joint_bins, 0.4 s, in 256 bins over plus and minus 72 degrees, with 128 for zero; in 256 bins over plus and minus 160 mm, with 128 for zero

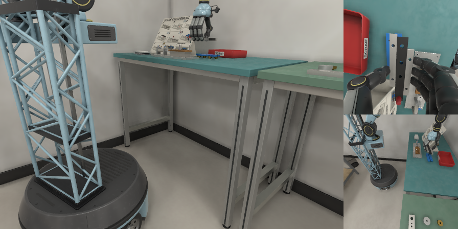R joints 8 35 -25 97 18 51 154, 674 -307 971, -1 -1 -100, -97 26 0, 51, tips 0 -38 176, 30 36 178, 0 36 178, -30 36 178. Torso joints 481. Base. Camera -510 -825 951, 80 49 -35, 53 -85 1

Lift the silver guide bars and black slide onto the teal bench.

135 139 133 123 130 122 124 61 128 128 128 128 129 128 128 128 128 128 128 128 127 128 128 128
